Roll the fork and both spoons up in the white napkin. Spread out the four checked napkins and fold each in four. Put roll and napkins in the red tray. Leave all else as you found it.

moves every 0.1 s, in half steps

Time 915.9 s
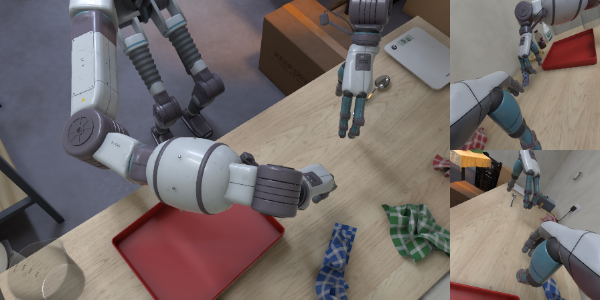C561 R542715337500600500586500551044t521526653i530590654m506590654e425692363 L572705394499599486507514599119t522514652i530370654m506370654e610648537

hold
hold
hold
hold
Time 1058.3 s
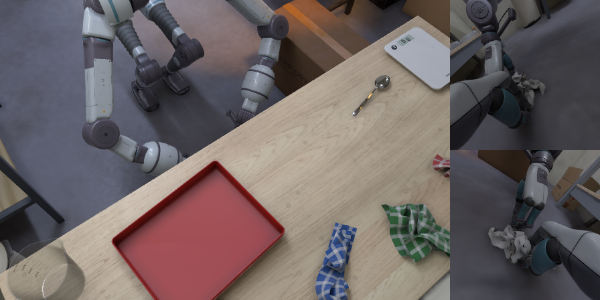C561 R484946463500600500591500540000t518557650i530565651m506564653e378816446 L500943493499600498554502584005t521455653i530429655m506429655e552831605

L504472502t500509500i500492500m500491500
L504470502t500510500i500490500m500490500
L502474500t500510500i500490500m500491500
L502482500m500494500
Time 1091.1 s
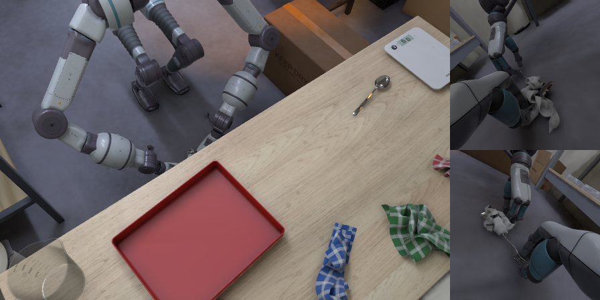C561 R439942458500600500600500505022t522537653i530578654m506581654e331809455 L471944491500600500560500580000t521450651i526433653m505434652e542840598

R504526500t500499500i500501500m500499500
R502518502t500501500i500499500m500499500
R500510500t500496502i500503501m500500501
Rt500498501
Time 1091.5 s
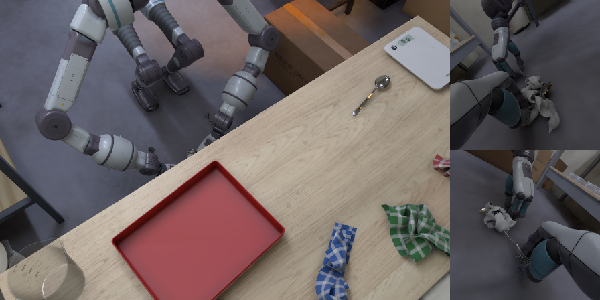C561 R439945458500600500600500505020t522538653i530578654m506580654e333811455 L471944491500600500560500580000t521450651i526433653m505434652e542840598

Ri500502500
hold
hold
hold
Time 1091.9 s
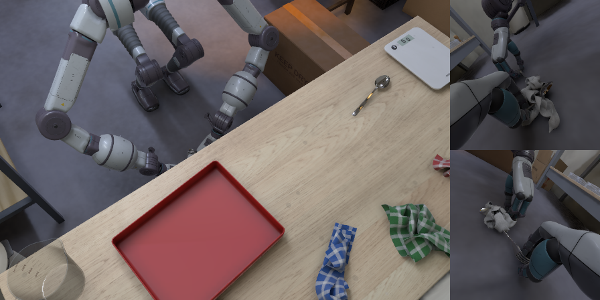C561 R439945458500600500600500505022t521537653i530579654m506579655e333811455 L471944491500600500560500580000t521450651i526433653m505434652e542840598

Rt500501500m500499500
Rt500504500i500497500m500496500
Rt500505500i500496500m500495500
Rt500505500i500496500m500495500
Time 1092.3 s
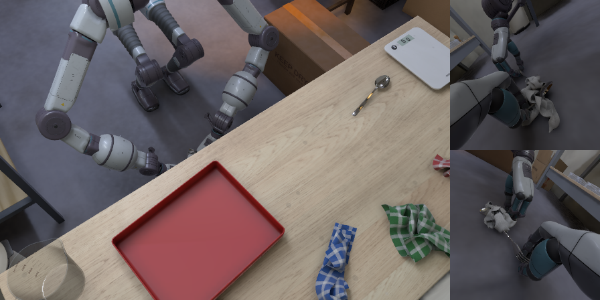C561 R439945458500600500600500505015t522541653i530576654m506575655e333811455 L471944491500600500560500580000t521450651i526433653m505434652e542840598

Rt500505500i500496500m500494500
Rt500505500i500496500m500494500
Rt500505500i500496500m500494500
Rt500505500i500495500m500500499
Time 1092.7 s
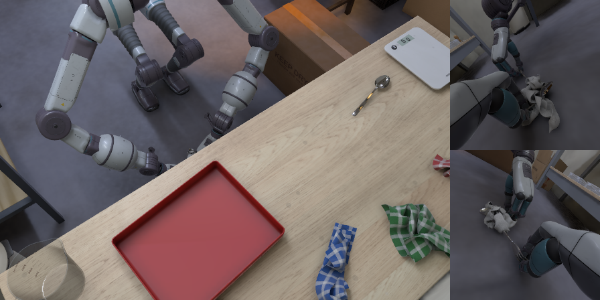C561 R439945459500600500600500505004t522546654i530571655m506570655e333811455 L471944491500600500560500580000t521450651i526433653m505434652e542840598

Rt499500500i500495500
Ri500495500
Rt500501500
Rt502515495i500493497m500495498
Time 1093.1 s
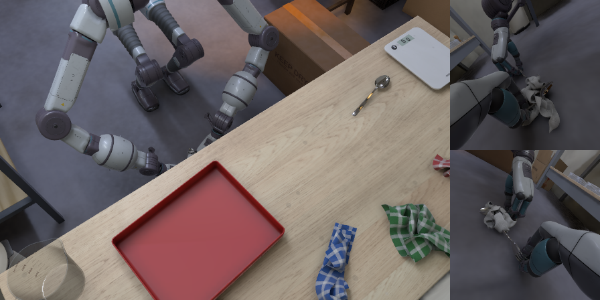C561 R439945458500600500600500505002t521547654i530567655m506571654e333811455 L471944491500600500560500580000t521450651i526433653m505434652e542840598

Rt503526490i499486494m500491497
Ri499487494
R502500502t503526489i499485493m501492496
Rt504527488i500484492m501491495
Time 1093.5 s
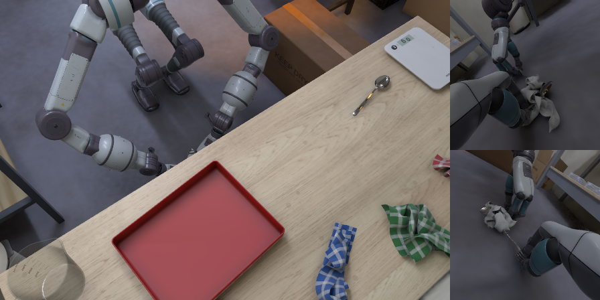C561 R439945458500600500600500505000t521550653i529566654m506570654e333811455 L471944491500600500560500580000t521450651i526433653m505434652e542840598

Rt505530486i500482491m501490495
Rt505531486
hold
Rm500489495
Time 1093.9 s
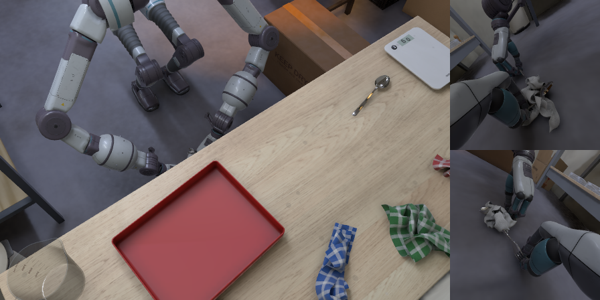C561 R439945458500600500600500505000t521550653i531566654m506570654e333811455 L471944491500600500560500580000t521450651i526433653m505434652e542840598

hold
hold
hold
hold
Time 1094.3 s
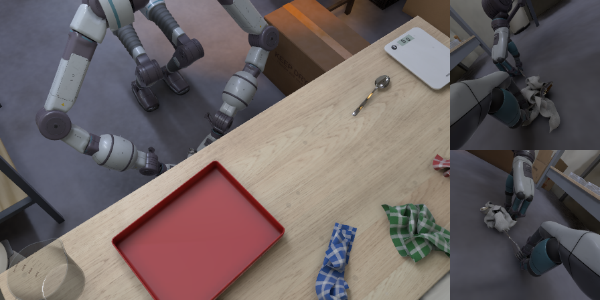C561 R439945458500600500600500505000t521550653i531566654m505570654e333811455 L471944491500600500560500580000t521450651i526433653m505434652e542840598

hold
hold
hold
hold
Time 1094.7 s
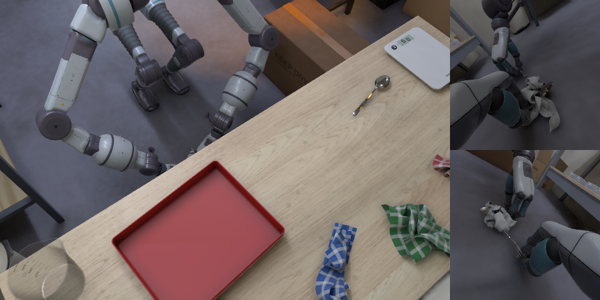C561 R439945458500600500600500505000t521550653i531566654m505570654e333811455 L471944491500600500560500580000t521450651i526433653m505434652e542840598

hold
hold
hold
hold
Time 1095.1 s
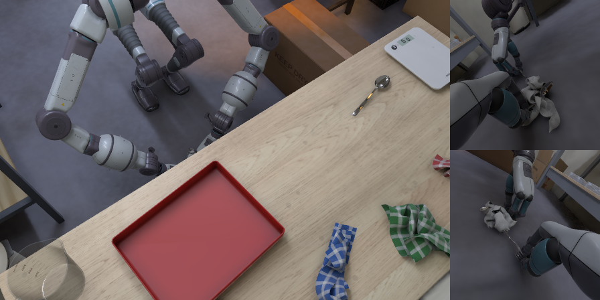C561 R439945458500600500600500505000t521550653i531566654m505570654e333811455 L471944491500600500560500580000t521450651i526433653m505434652e542840598

hold
L500500500
hold
R498500498
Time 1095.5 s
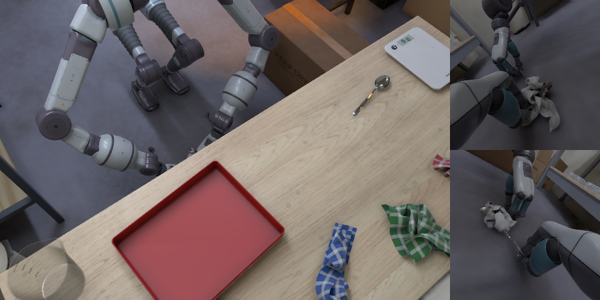C561 R439945459500600500600500505000t521550653i531566654m505570654e333811455 L471944491500600500560500580000t521450651i526433653m505434652e542840598

L502500502
hold
hold
Rm501488494
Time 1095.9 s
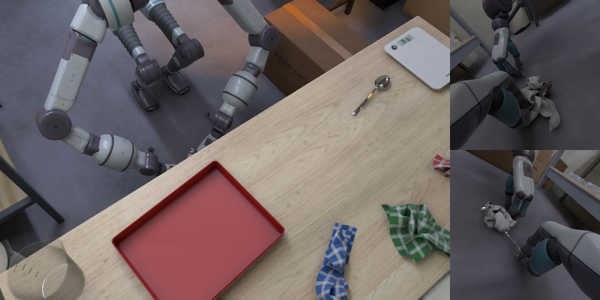C561 R439945458500600500600500505000t521550652i531566654m505570654e334811455 L471944491500600500560501580000t521450651i526433653m505434652e542840598

hold
hold
hold
R498498498500500500500
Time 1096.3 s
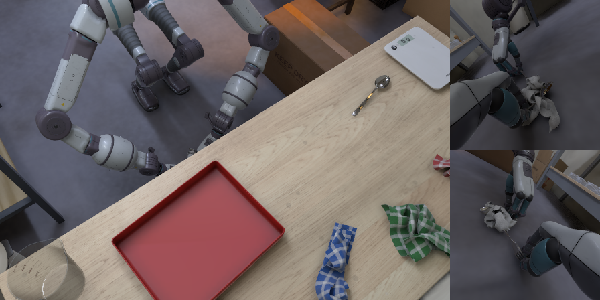C561 R439945458500600500600500505000t521550652i531566654m505570654e334811455 L471944491500600500560501580000t521450651i526433653m505434652e542840598

hold
hold
R498500496
hold
